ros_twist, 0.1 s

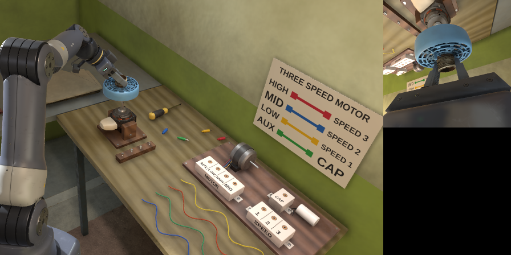R 645 -50 245, 40 -55 -73, 82 58 1, 38. Base. Camera -387 -394 869, 80 5 -60, 17 -98 14

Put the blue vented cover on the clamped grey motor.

twist: {linear: {x: 0.005, y: -0.014, z: -0.136}, angular: {x: 0.00, y: 0.00, z: -0.05}}
gripper: {position: 0.028}
cmd_vel: {linear: {x: 0.000, y: 0.000}, angular: {z: 0.00}}
